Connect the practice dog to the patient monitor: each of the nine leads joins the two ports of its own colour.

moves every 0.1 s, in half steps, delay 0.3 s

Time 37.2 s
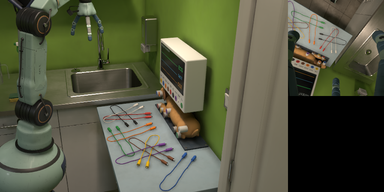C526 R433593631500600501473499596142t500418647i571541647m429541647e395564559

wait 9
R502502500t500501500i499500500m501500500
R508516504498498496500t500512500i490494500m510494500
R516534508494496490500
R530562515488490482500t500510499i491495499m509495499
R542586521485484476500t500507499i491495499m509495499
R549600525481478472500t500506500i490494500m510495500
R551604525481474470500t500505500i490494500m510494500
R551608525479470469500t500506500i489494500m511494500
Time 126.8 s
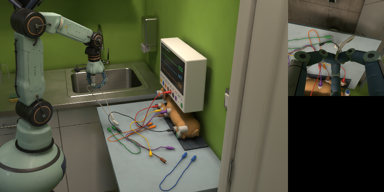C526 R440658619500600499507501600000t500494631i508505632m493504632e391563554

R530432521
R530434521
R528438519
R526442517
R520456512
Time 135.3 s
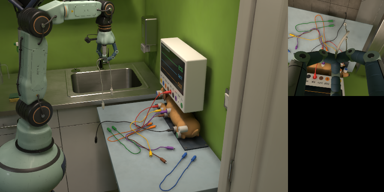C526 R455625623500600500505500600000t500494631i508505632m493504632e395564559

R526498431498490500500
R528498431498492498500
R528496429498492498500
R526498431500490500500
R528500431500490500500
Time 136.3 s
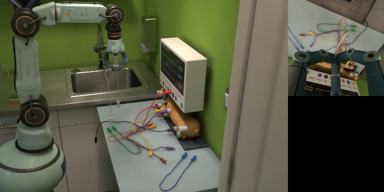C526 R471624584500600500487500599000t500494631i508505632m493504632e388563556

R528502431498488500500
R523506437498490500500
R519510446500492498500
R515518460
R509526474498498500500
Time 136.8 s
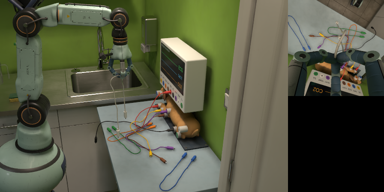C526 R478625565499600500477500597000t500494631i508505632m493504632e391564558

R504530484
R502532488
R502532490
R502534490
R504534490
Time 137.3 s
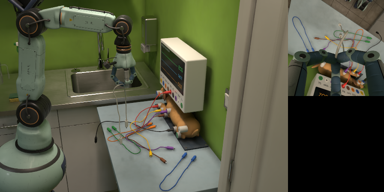C526 R482630555500600500473500596000t500494631i508505632m493504632e395564558

R504534488
R502534488
R502534488
R506534488
R510536488
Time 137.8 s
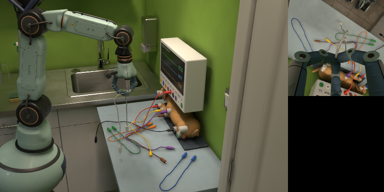C526 R483640552500600499473501596000t500494631i508505632m493504632e396564558

R518538484
R524540483
R528542481
R531542479
R533544479
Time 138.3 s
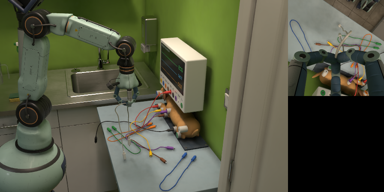C526 R485650548500600499473501596000t500494631i508505632m493504632e401565557

R531544479
R529542475
R527540471
R521536460
R515534448
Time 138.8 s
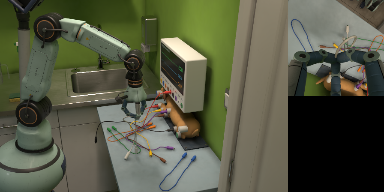C526 R494662542500600499473501596000t500494631i508505632m493504632e413568555

R509534440
R507532438
R507530436
R509530436
R507532438
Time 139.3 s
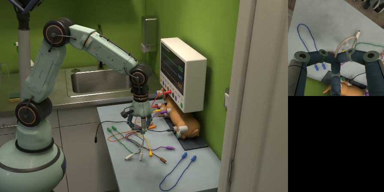C526 R499672530500600499473501596000t500494631i508505632m493504632e422572550

R507536440
R505542446
R501548452500498500500
R501552454
R501554456
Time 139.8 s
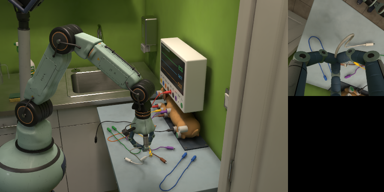C526 R501681513500600499473501596000t500494631i508505632m493504632e430577543

R501556456
R501558458
R499554464
R499554472
R500554480
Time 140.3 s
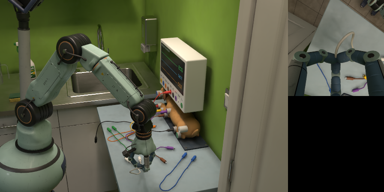C526 R502696500500600500472500596000t500494631i508505632m493504632e438584535

R500552486
R500546490
R500536492i492495495m508496495
R500524496t500496503i499500501m500500501
R500512498t500479512i516509510m484510510
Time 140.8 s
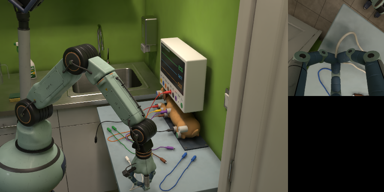C526 R502711493500600500472500596000t500494631i508505632m493504632e445592528

Rt500467513i527516513m472517513
Rt500471509i526515510m473516510
hold
R500500500t500494500i509505501m491505501
R500500500m494504501
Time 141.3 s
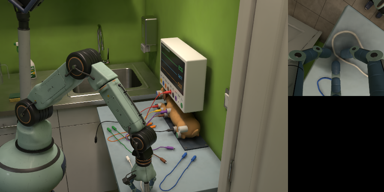C526 R502716492500600499472501596032t500475642i521512641m480512641e447595526

Rt500498500i504502501m495503501
R500498502
R500496504i499500500m497502501
R500494504m499500500
R498494502m502499500
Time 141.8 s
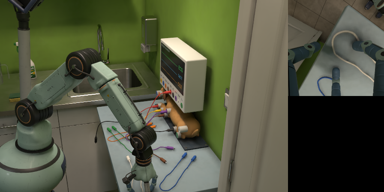C526 R502716491500600499472501596070t500458645i538522646m463522645e447595526

hold
hold
hold
R500498502
R500494502
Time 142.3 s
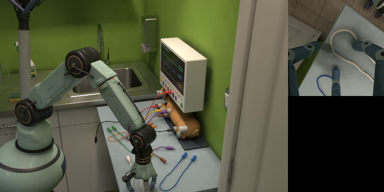C526 R501715492500600499472501596071t500457646i537522646m462522646e446594527

R500488504
R500482506
R498470508
R496458510
R496450512
R496448514
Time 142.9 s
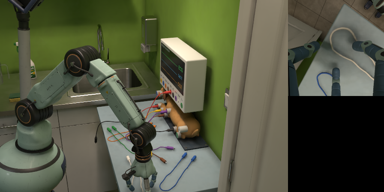C526 R502712493500600499472501596071t500457646i537522646m462522646e445592528

R496448514
R498450512
R498462508
R498476506
R500488502
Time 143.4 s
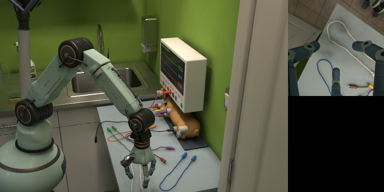C526 R500699496500600499472501596071t500457646i537522646m462522646e439585533

hold
hold
hold
R494502518500498500500t500504495i495497493m506497493
R485506538500492502500t500509492i490494487m511494487
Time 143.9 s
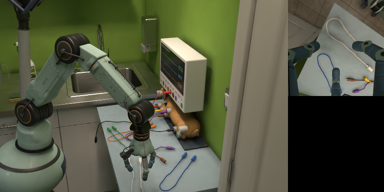C526 R500693498500600499472501596071t500457646i537522646m462522646e436583534

R472508565500484504500t500511488i490494488m510494488
R462510589500478504500t500511491i491494493m509495493
R454512603500474504500i491495498m509495498
R451512611500470506500i495497500m505497500
R451512613500466504500t500503500i496498500m504497500
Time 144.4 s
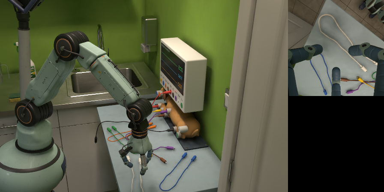C526 R497694506499600499466500594050t500466637i528516634m472516635e434580538

R449514611502464504500t500505500i497498500m503498500
R449514609502462502500t500504500i499500500m501500500
R449514611502460502500t500507497i492495495m509495495
R449512611502460500500t500503500i499499500m501499500
R451514613504456500500t500506497i491494495m510494494
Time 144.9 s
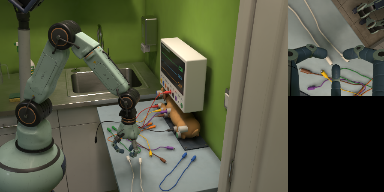C526 R483698535496600497440500580031t500475633i520511633m480511633e425574551

R451514611504454500500t500498501i501501502m498501501
R451514611504454498500t500499501i503502502m497502502
R454512605506456498500t500498502
R456510595506458498500
R468508571506468498500
